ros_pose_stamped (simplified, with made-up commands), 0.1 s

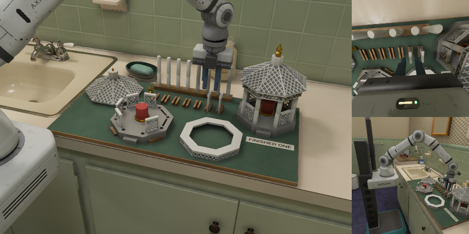R 577 -356 898, 0 1 -100, 7 -100 -1, 23. Base. Camera -342 -560 1413, 78 27 -56, 34 -94 2
pose: {position: {x: 0.5766, y: -0.3558, z: 0.8979}, orientation: {x: -0.999, y: -0.033, z: 0.001, w: 0.004}}
gripper: {position: 0.0235}
base: {forward: 0.0000, left: 0.0000, turn_left: 0.000}

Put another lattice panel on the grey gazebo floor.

pose: {position: {x: 0.5758, y: -0.3558, z: 0.8975}, orientation: {x: -1.000, y: -0.031, z: 0.001, w: 0.000}}
base: {forward: 0.0001, left: 0.0000, turn_left: 0.000}
